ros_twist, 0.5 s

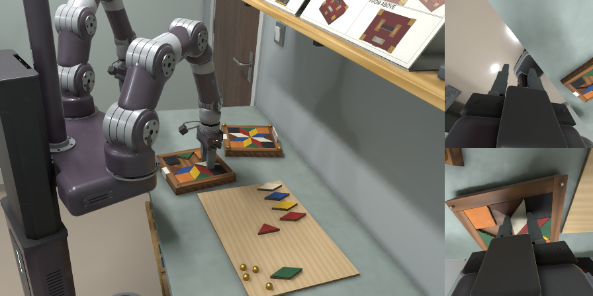R 416 -23 43, 0 0 -100, -20 -98 0, 34. L 325 370 159, 1 0 -100, 30 -95 1, 42. Base. Camera -314 -972 756, 56 67 -48, 79 -61 6

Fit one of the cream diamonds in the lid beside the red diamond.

right_twist: {linear: {x: 0.000, y: 0.000, z: 0.000}, angular: {x: 0.00, y: 0.00, z: 0.00}}
right_gripper: {position: 0.049}
left_twist: {linear: {x: 0.000, y: 0.000, z: 0.000}, angular: {x: 0.00, y: 0.00, z: 0.00}}
left_gripper: {position: 0.042}
cmd_vel: {linear: {x: 0.000, y: 0.000}, angular: {z: 0.000}}
